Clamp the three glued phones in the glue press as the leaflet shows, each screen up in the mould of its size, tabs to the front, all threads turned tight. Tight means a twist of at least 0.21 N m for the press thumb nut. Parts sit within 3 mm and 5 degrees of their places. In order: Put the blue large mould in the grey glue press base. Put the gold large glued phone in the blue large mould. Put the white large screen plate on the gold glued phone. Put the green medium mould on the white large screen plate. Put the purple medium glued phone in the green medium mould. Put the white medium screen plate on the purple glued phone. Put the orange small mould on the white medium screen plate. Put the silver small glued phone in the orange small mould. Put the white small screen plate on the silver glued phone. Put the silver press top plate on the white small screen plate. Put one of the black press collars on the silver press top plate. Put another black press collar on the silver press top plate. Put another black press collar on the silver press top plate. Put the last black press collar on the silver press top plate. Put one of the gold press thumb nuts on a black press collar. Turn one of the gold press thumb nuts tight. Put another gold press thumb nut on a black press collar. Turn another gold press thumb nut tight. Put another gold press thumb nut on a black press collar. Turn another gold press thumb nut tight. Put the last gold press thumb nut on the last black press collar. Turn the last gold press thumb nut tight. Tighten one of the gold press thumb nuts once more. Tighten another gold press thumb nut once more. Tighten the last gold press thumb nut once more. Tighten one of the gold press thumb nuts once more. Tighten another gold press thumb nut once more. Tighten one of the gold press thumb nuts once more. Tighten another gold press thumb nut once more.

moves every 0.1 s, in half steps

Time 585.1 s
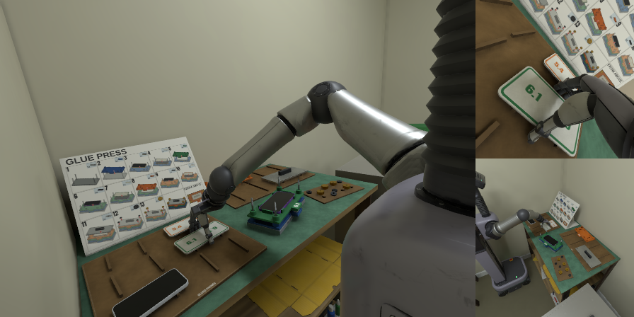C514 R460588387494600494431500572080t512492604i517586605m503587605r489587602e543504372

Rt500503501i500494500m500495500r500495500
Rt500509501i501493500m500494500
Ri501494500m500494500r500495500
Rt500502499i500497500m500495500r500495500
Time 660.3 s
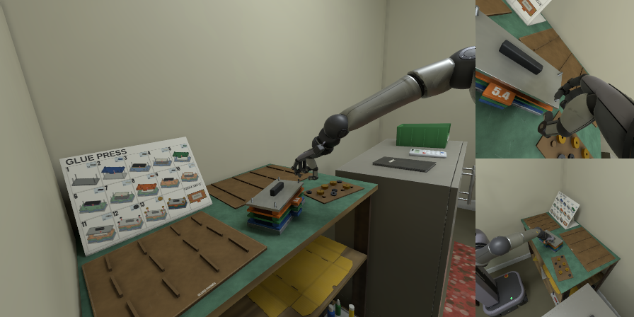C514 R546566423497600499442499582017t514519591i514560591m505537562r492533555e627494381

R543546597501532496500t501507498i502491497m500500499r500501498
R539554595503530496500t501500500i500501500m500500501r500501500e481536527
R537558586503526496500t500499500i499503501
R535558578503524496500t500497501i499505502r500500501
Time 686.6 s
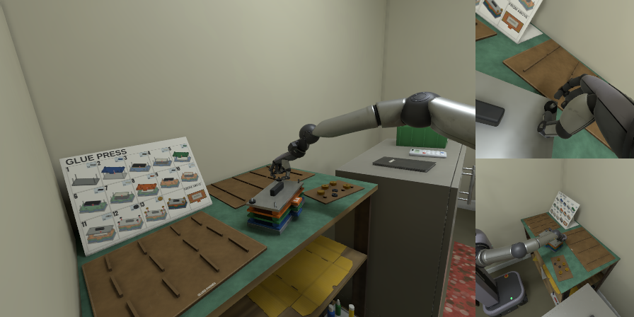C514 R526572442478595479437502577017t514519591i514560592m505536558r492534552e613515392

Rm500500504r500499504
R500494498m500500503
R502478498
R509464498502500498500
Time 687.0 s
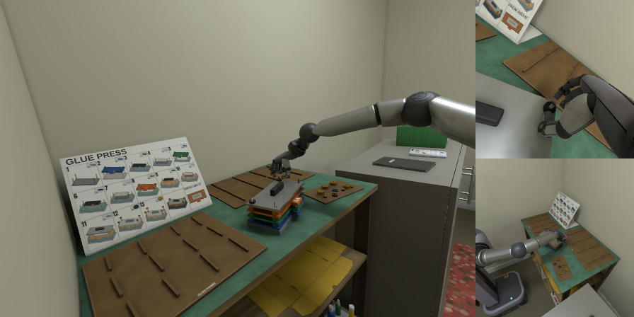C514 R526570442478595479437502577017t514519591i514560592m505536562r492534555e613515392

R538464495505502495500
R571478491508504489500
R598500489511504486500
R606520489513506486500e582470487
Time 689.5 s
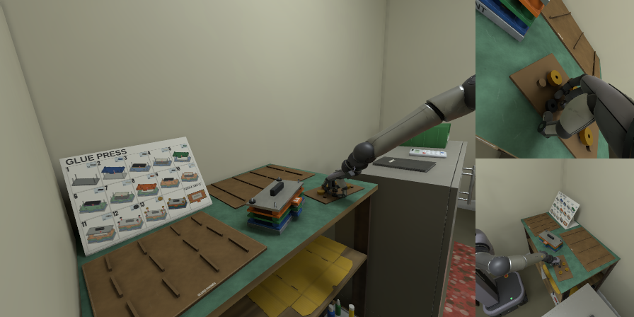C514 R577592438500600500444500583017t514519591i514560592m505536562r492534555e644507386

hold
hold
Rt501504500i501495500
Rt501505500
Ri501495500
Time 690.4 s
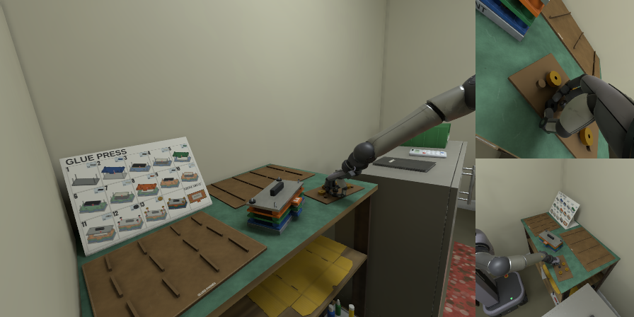C514 R577592438500600500444500583008t515523591i515553592m505536562r492534555e644507386

Rt500502498i501497498m500500498r500500499
R498496498m500500497r500500497
R496478497t501505499i501496499
R491456494m500500497
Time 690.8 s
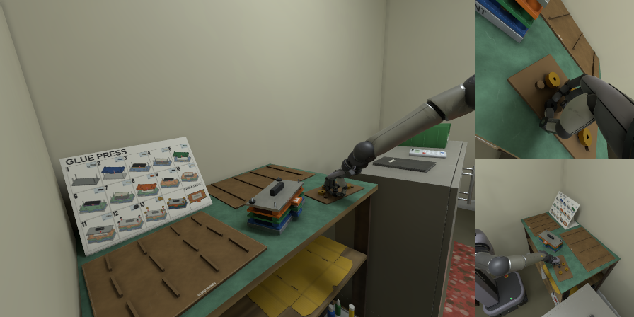C514 R577590438500600500444500583007t515524590i515552592m505536559r492534553e644506386

R469438478i500495498m500500497r500500498
R445432457500498498500r500500498
R423434441500496498500t500504498m500500497r500500498
R411440433e454460485
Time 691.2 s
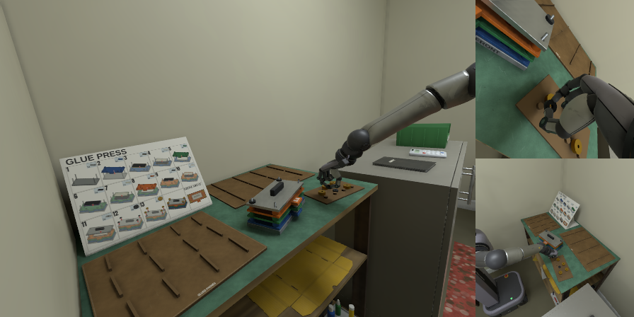C514 R567578430501600500443500582007t515524591i515551592m505536556r492534550e641499383

R405446430500496500500r500501498
R404452427
R402460427500496500500m500501499
R400468425500494500500
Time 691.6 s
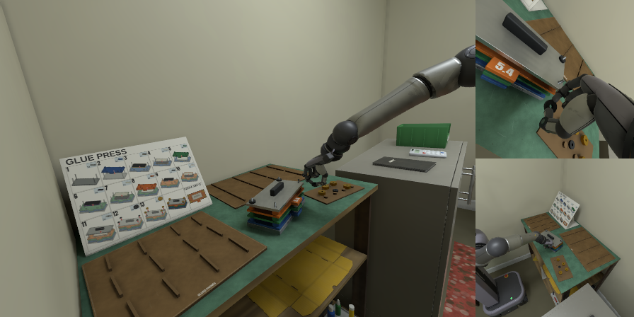C514 R552571419501600500442500582007t515524591i515551592m505537555r492535549e630492380

R398476422e421478486
R398480422500496502500
R398486422500496502500
R398486422500496502500
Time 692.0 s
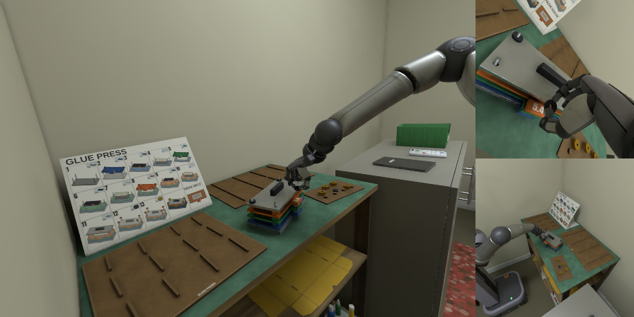C514 R532567404500600500440500580008t515524591i515551592m505537554r492535549e615489376

R400486425500496500500e415498474
R406486428500496500500e423504476
R425490442
R447492458
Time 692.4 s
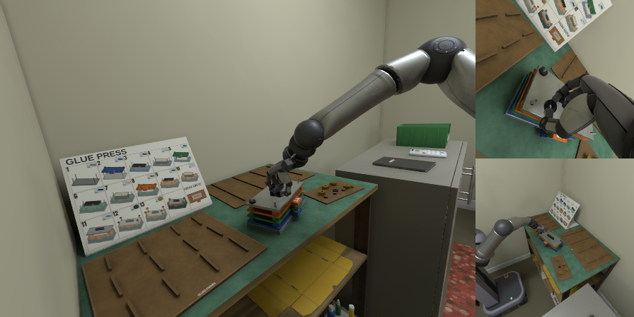C514 R518566394501600500438500579008t515524591i515551592m505537554r492535549e601489372

R470494476500498502500
hold
hold
hold
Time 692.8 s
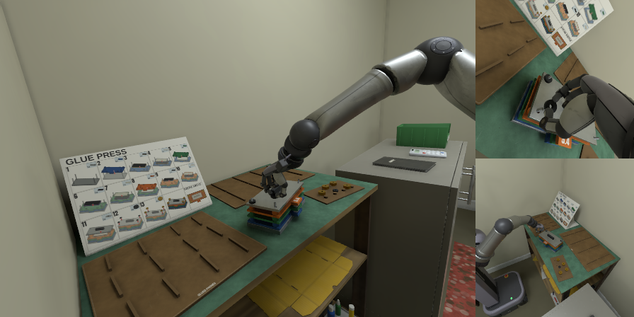C514 R514565391500600500437500578008t515524591i515551592m505537554r492535549e598489370

R500498498494500499500
R500498498489500496500
R500498500485500495500
R500498500483500495500
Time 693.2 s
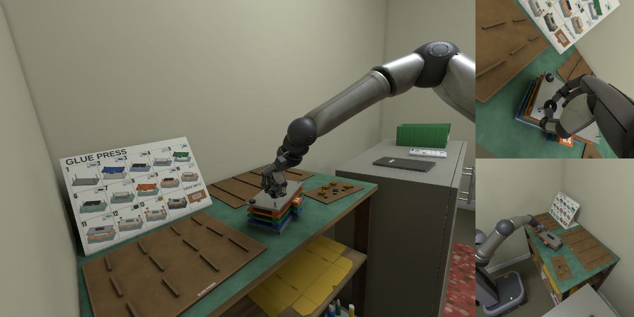C514 R514565390502600493438507578008t515524591i515551592m505537554r492535549e598490372

R500496500482500497500
R500496500482500497500
R498496500482500497500
R500498498485500495500
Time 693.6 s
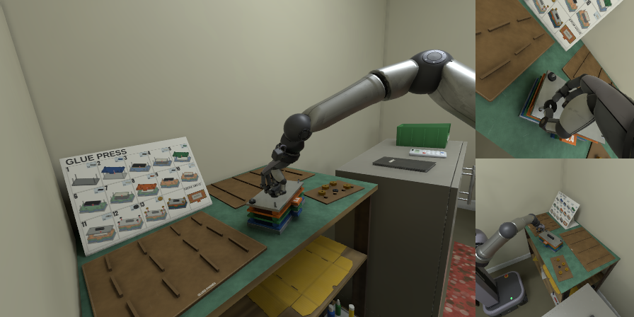C514 R514564390504598482438517577008t515524591i515551592m505537554r492535549e599494376

hold
R500498498
hold
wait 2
R500502498
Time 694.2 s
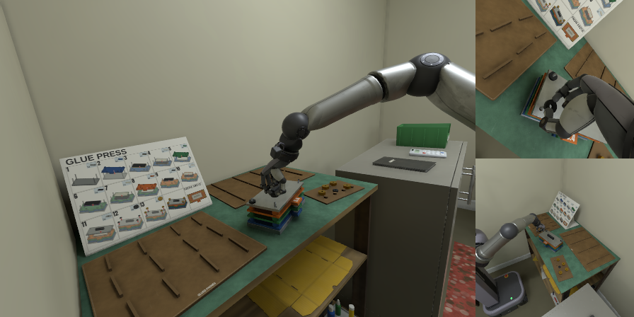C514 R514564390506598479438520576008t515524591i515551592m505537554r492535549e599495377

R500506498
R500510498500498500500
R498512498
R498512498
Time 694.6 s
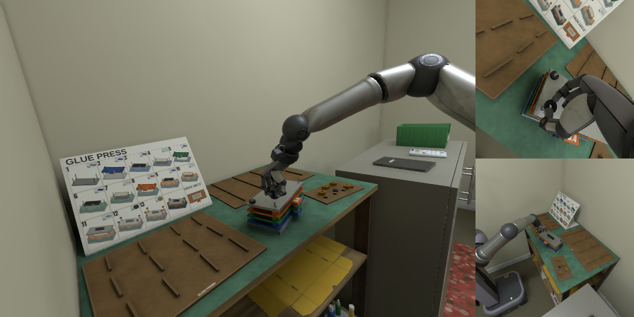C514 R514566390506598479438520576008t515524591i515551592m505537554r492535549e599495377

R500512498
R500512498
R500510498
R498510498
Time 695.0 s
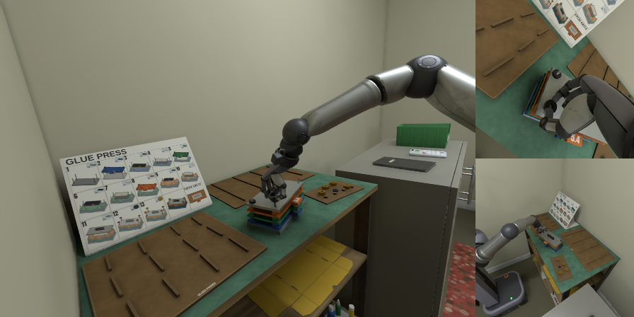C514 R514568390506598479437520575008t515524591i515551592m505537554r492535549e598496377

R500510498
R500512498
R500510500
R500512498
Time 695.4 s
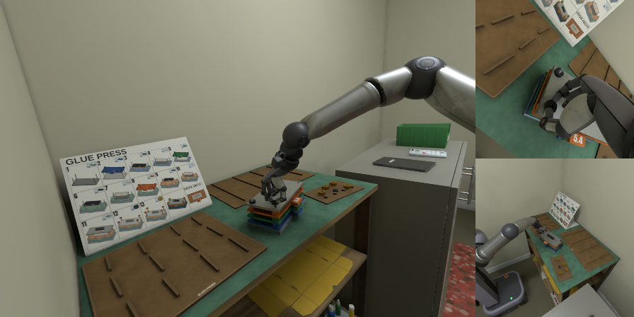C514 R514570390506598479437520575008t515524591i515552592m505537554r492535549e598496377

R498510498
R500508498
hold
R500500498
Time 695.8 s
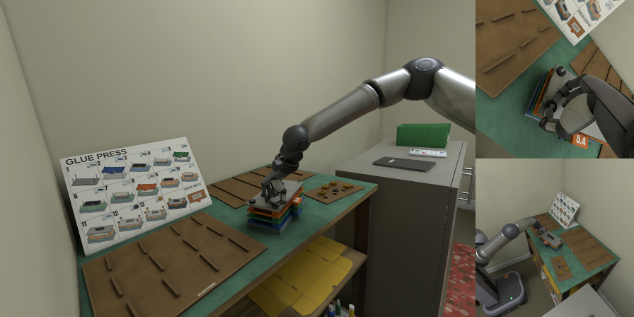C514 R514572390506598479437520575008t515524591i515552592m505537554r492535549e597497378

Ri500496499r500501499
hold
hold
Rt500502499i500498499
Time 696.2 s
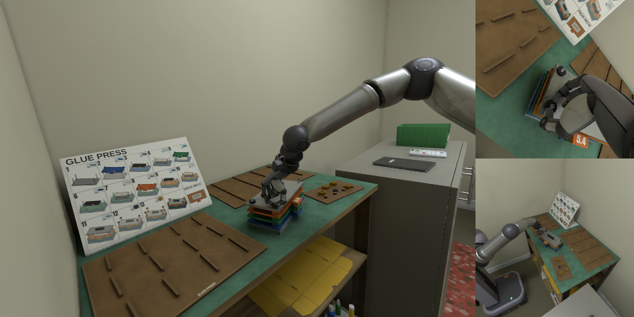C514 R514572390506598479437520575008t515524591i515552592m505537554r492536548e597497378

Rt500499500i500500499r500499501
Rt500498500i500501499
Rt500496501i500503500
Rt500496500i500504500
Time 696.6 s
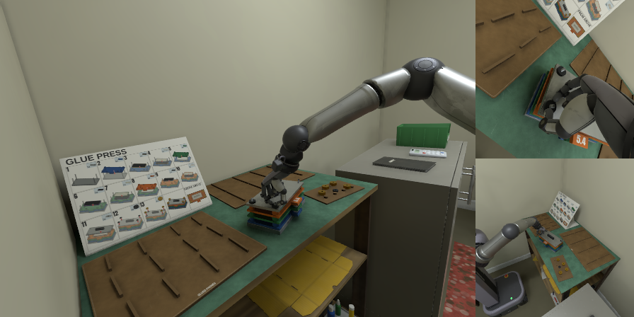C514 R514572390506598479437520575010t515522591i515553592m505537554r492535549e597497378

Rt499496500i499508500m500499503r500500503
Rm500500505r500499504
Ri499504500m500499506r500499505
Rm500500505
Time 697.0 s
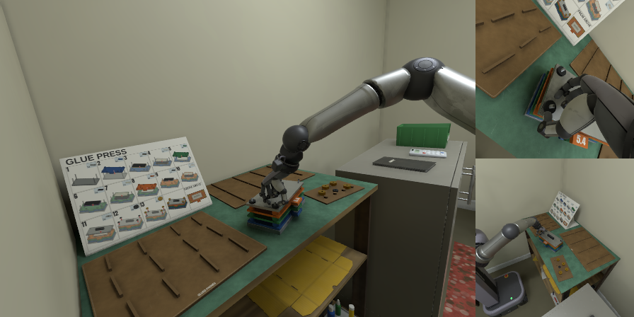C514 R514572390506598479437520575017t514518591i514560592m505537559r492534553e597497378

Rr500500503
R502488500
R504470503m500500501e513496505
R521454516502504500500e531488506
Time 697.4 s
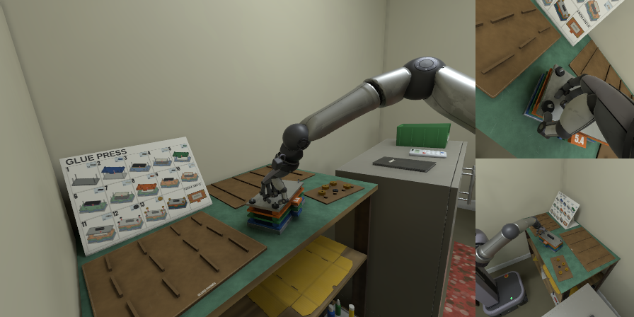C514 R514571390506598479437520575018t514518591i514560592m505537562r492534555e598496378

R546450537504510501500e552482505
R573460558506516501500e568480506
R587478571508520501500e576484508
R594494574508522501500e575490510
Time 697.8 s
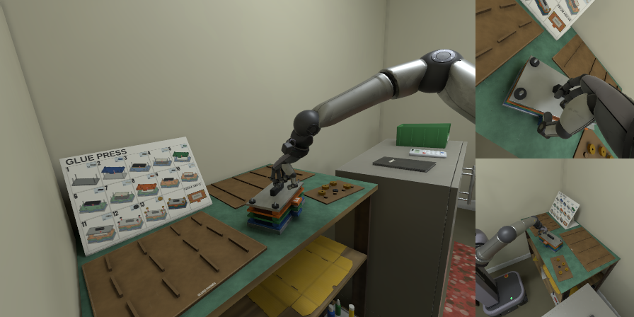C514 R525563400503598482444517581018t514518591i514560592m505536562r492534555e609493379

R596504577508522499500e574494509
R596510577508522499500e570500509
R596514577510520500500e566504506
R596520577510520500500e562508505
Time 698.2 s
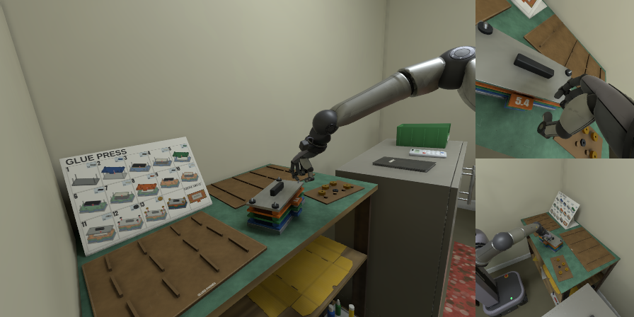C514 R542565414500599487455512589018t514518591i514560592m505536562r492534555e622493381

R594524576510522500500e556512506
R592532574509522498500e550516507
R590538574509520498500e543518510
R589544571509520498500e539522511
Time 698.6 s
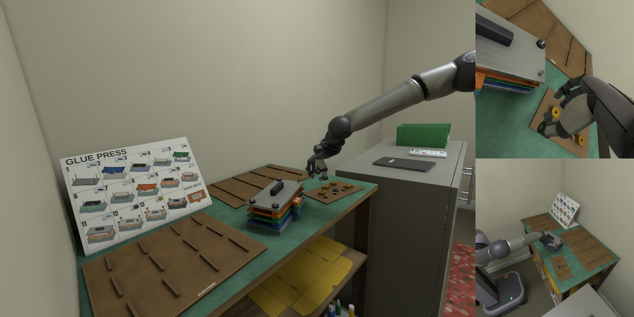C514 R559570428500600492467507594018t514518591i514560592m505536562r492534555e631496382

R589546571508520499500
R587546571509520498500
R583544568509520498500
R571538558509516498500
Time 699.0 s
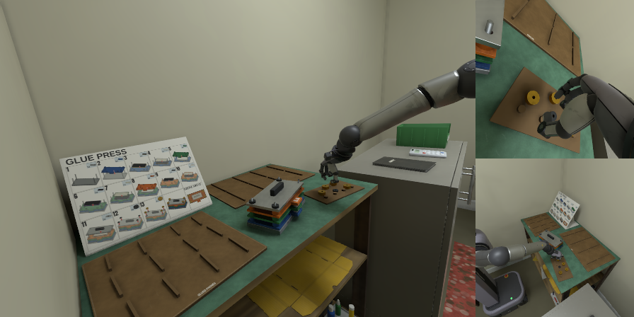C514 R572578440499600496477504597018t514518591i514560592m505536562r492534555e637500384

R555528543506512499500e519522510
R536518527504508499500
hold
hold
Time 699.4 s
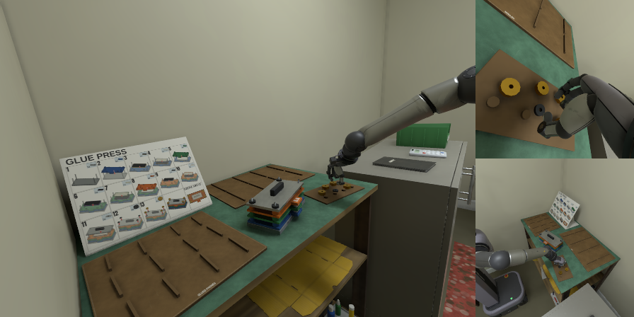C514 R582583448500600500485500599018t514518591i514560592m505536562r492534555e639503385

hold
hold
hold
R500516498
R502532498
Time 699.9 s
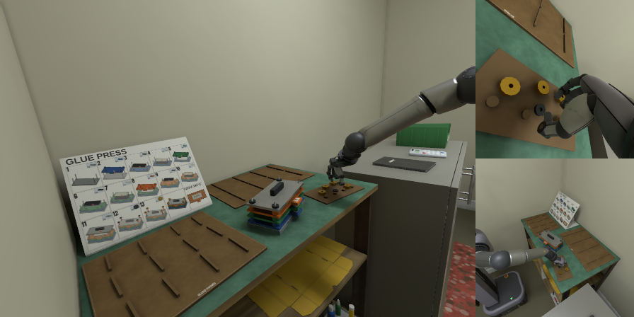C514 R582585448500600500485500599018t514518591i514560592m505536562r492534555e639503385

R502538498
R500532498
R500526498
R500520498
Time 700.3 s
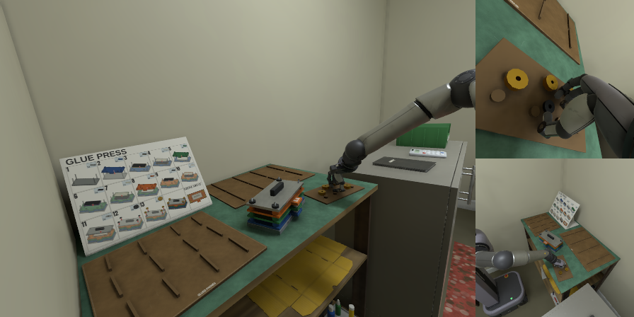C514 R582590448500600500485500599018t514518591i514560592m505536562r492534555e637505387

R500514498
hold
hold
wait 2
Rt501505499i501496500
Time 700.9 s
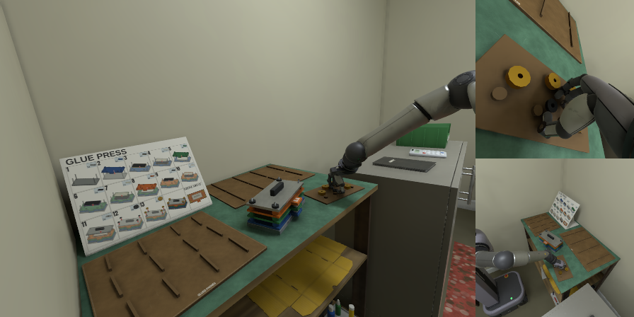C514 R582592448500600500485500599017t514518591i514560591m505536562r492534555e637506387

Ri501495500
hold
Rt500503500i500495500
Ri500495500
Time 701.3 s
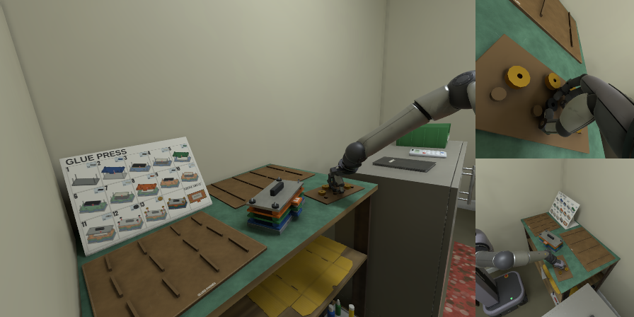C514 R582592448500600500485500599010t514523590i515555591m505536562r492534555e637506387

hold
Rt500499500i500499500
Rt500501499i500498499m500500498r500500498
R498496498t500502498m500500497
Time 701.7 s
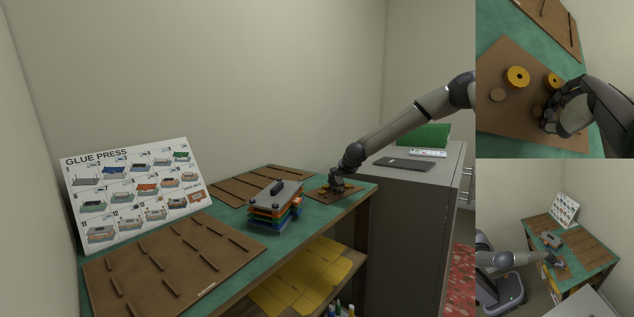C514 R582592448500600500485500599009t514523590i515553592m505536562r492534555e637506387

R498476500t501504499i501496499r500500497
R492454497500498500500m500500497
R468438486500488500500i501496499m500500497r500500498e505480487
R440432475500478500500t500504499r500500498e494478487
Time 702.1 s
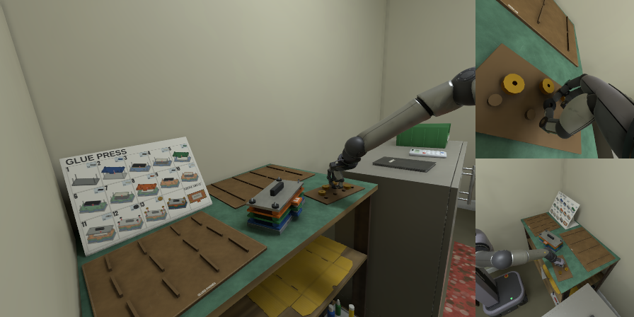C514 R581586447500600500483500598008t515524590i515552592m505537558r492534552e638503386

R413432466500468500500i500496498m500500497r500500498e479478490
R400434459500462500500t500505498r500500498e469478494
R392440456500460500500r500501498e464482497
R392442456500460500500e460488499
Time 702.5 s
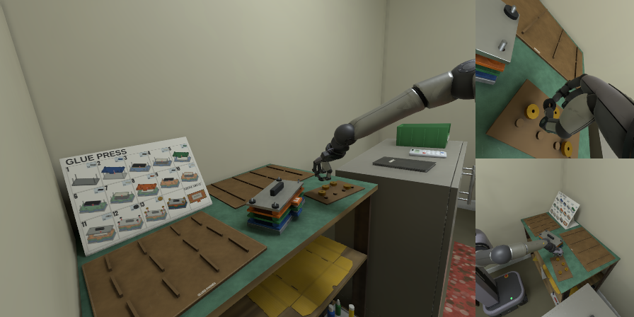C514 R564574441500600500462500593007t515524591i515552592m505537555r492534550e633499384

R394448456500460500500e457494500
R400452459500462502500e459498503
R417466464500470502500e465502504
R438476474500478502500m500501499r500501499
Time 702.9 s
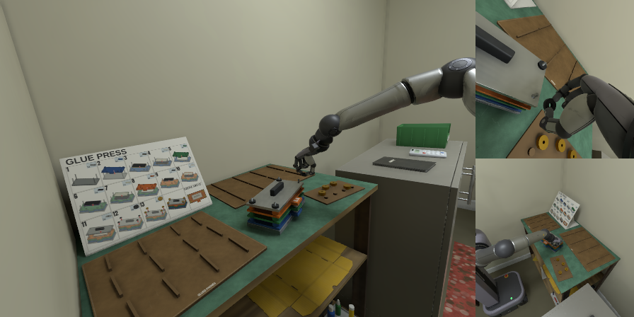C514 R547566434500600500442500582007t515524591i515552592m505537555r492535549e625498385

R466488484
R485494493500494500500
hold
hold
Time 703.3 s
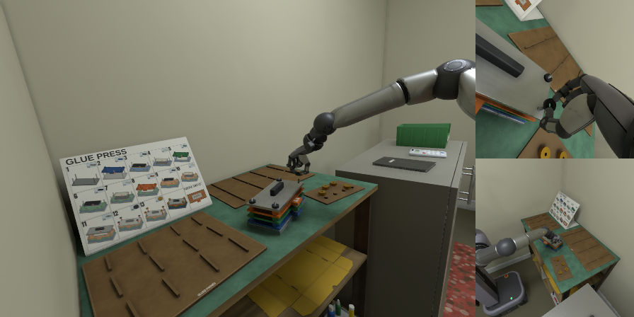C514 R542565432500600500437501578008t515524591i515552592m505537554r492536548e623499385

hold
R500498498496500497500
R500496498491500492500
R500496500488500490500
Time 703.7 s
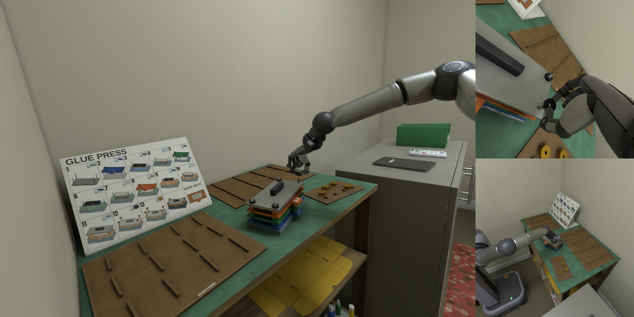C514 R543565432503600496438505578008t515524591i515552592m505537554r492536548e623499385

R498496500488500488500
R498498500486500487500
R498496500486500487500
R500496500488500488500
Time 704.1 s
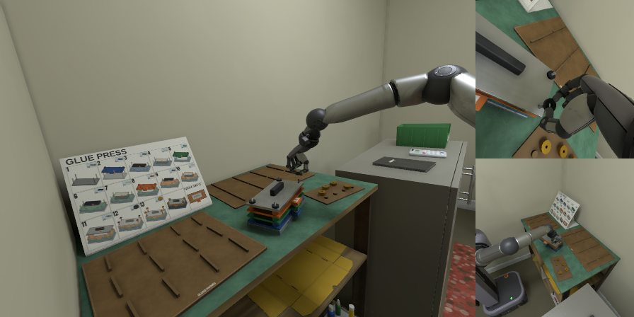C514 R543565432511599488438516577008t515524591i515552592m505537554r492536548e619501386

R500496500490500490500
R498498498493500493500
R498498498
hold
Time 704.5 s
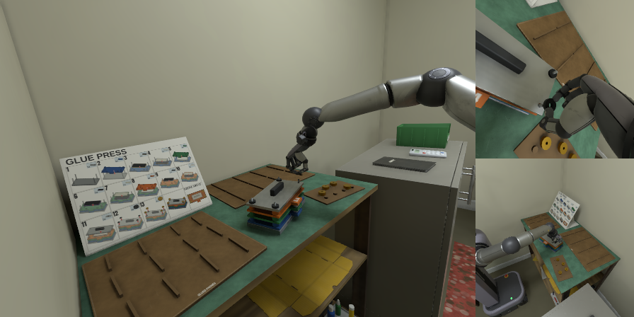C514 R543564432515598484439522576008t515524591i515552592m505537554r492536548e616502387

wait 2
R500502498
R500508498
R500512498
R500512500
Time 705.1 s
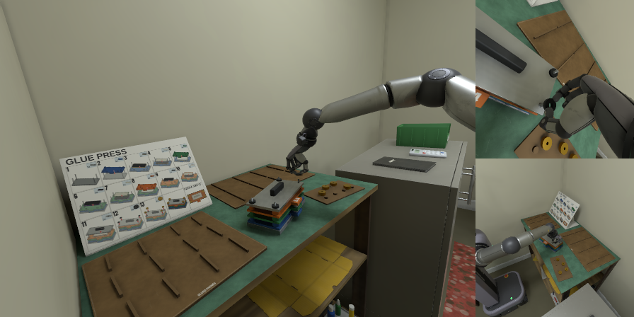C514 R543566432515598484439522576008t515524591i515552592m505537554r492536548e616503387

R500512500
R500510498
R498510498
R498510498
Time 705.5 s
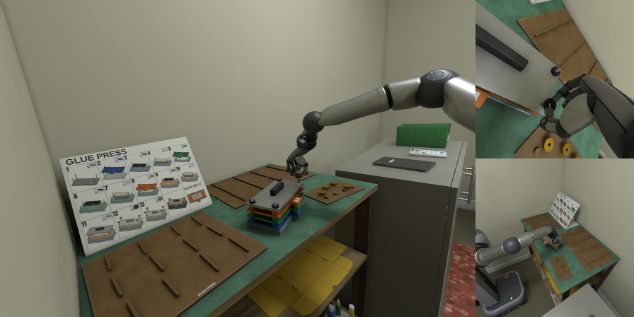C514 R543568432515598484439522576008t515524591i515552592m505537554r492536548e616503387

R498510498
R498510498
R498510498
R501510496
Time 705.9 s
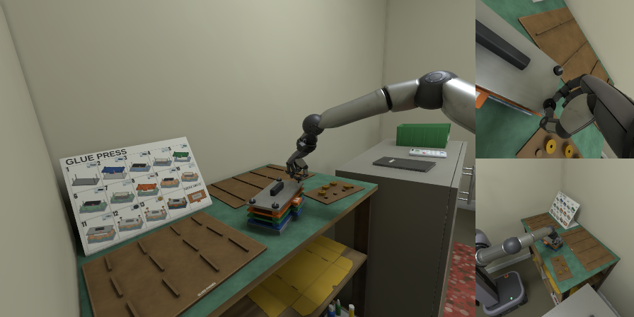C514 R543570432515598484439522576008t515524591i515552592m505537554r492536548e615504388

R501510496
R500508498
R498506498
R498502498
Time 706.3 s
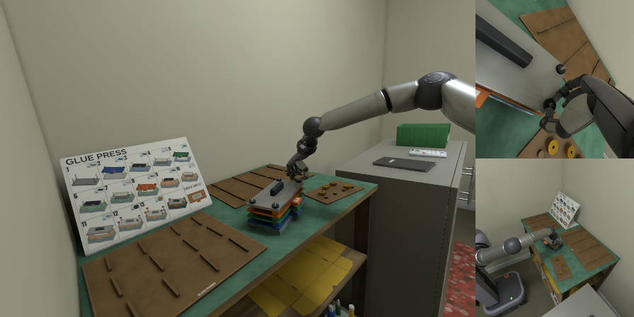C514 R543572432515598484439522576008t515524591i515552592m505537554r492536548e615504388

hold
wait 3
Rt500502499i500498499
Rt500499500i500499500
Rt500498500i500502500
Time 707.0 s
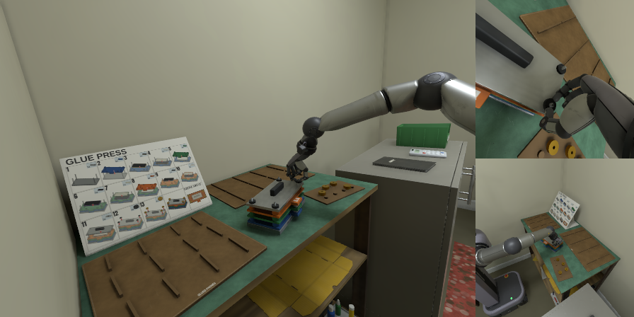C514 R543572432515598484439522576008t515524591i515552592m505537554r492536548e615504388

Rt500497500i500503500
Rt499496500i499505500
Rt499492501i499510500m500499504r500499503
Rt499494500i499509500m500500505r500498505
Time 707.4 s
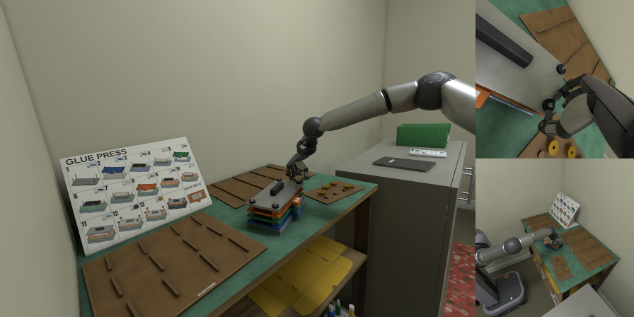C514 R543572432515598484439522576016t514519591i514558592m505537555r492535549e615504388

Rm500500505r500498505
Rm500500505r500499504
Rr500500503
R500488498
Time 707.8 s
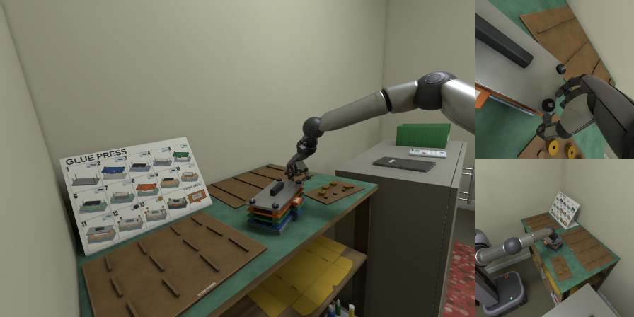C514 R543572432515598484439522576022t514515591i514564592m505537561r492533554e615504388

R500472498
R513470505502498502500
R538488513507496505500e550500503
R565514524512494510500
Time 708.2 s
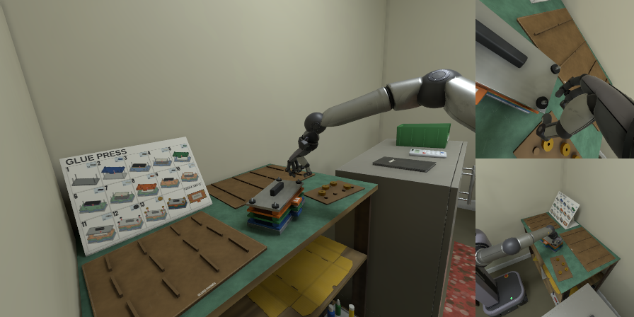C514 R544569433514598485439521576022t514515591i514564592m505537562r492534555e619503388

R582536531516492515500
R586548532516490515500
R580550529514490515500
R567544524512492512500
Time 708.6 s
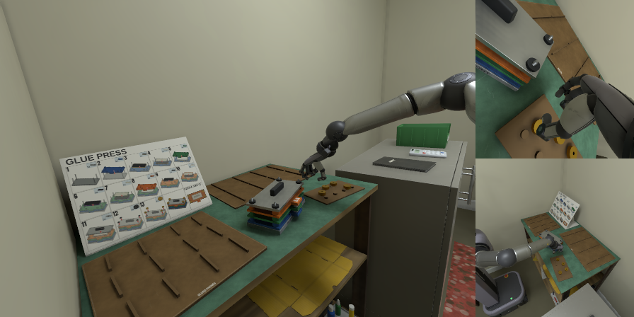C514 R560576440505600495433507574022t514515591i514564592m505537562r492534555e634507389

R552534518510494510500
R533520510507496507500
R516510503
hold
